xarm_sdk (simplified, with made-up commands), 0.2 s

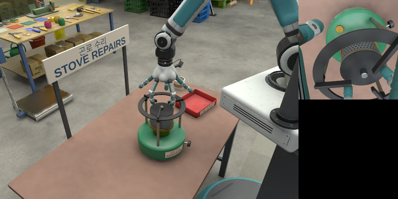R 408 281 893, -2 2 -100, -73 68 3, 118, tips 0 -68 147, 113 -36 130, 39 53 147, -39 53 147, -113 -36 130. Base. Camera -316 791 1476, 71 -42 -56, -52 -85 -2
arm.set_servo_cartesian([408.1, 281.1, 893.0, 178.2, -0.1, -132.8])
arm.set_gripper_position(634)
arm.move_thumb(0.0, -68.5, 146.9)
arm.move_index(112.5, -36.5, 129.5)
arm.move_middle(39.0, 53.5, 146.8)
arm.move_ring(-39.0, 53.5, 146.7)
arm.move_little(-112.5, -36.4, 129.5)
base.move(0.0, 0.0, 0.0)

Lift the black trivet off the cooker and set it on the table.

arm.set_servo_cartesian([408.4, 281.2, 891.8, 178.2, -0.1, -132.8])
arm.set_gripper_position(563)
arm.move_thumb(0.0, -59.7, 147.0)
arm.move_index(113.3, -36.9, 129.4)
arm.move_middle(34.7, 47.6, 146.8)
arm.move_ring(-34.7, 47.7, 146.8)
arm.move_little(-113.4, -36.8, 129.5)
